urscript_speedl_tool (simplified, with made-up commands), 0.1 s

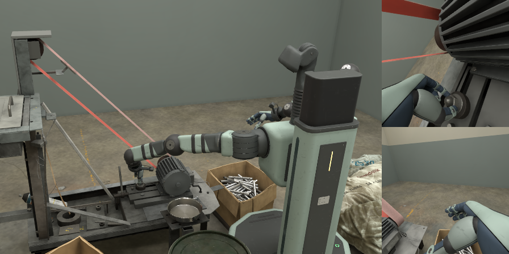R 319 786 1843, -74 65 -18, -22 1 98, 81, tips 13 -10 103, 18 89 104, 3 90 105, -11 90 102. L -216 1064 1751, 3 100 0, -3 0 -100, 10, tips 12 -24 104, 14 -55 105, 5 -37 60, -9 -34 53. Camera 1130, 1 40 92, 100 -3 0

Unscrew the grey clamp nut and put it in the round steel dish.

right: speedl(in_tool([0.000, 0.000, 0.000, 0.00, 0.00, 0.00]), a=5)
right: rq_move(0)
right: set_thumb([0.000, 0.000, 0.000])
right: set_index([0.000, 0.000, 0.000])
right: set_middle([0.000, 0.000, 0.000])
right: set_ring([0.000, 0.000, 0.000])
left: speedl(in_tool([0.000, 0.000, 0.000, 0.26, 0.71, -1.44]), a=5)
left: rq_move(255)
left: set_thumb([-0.001, -0.015, -0.005])
left: set_index([0.000, 0.000, 0.000])
left: set_middle([0.000, -0.001, -0.012])
left: set_ring([0.000, 0.001, -0.015])
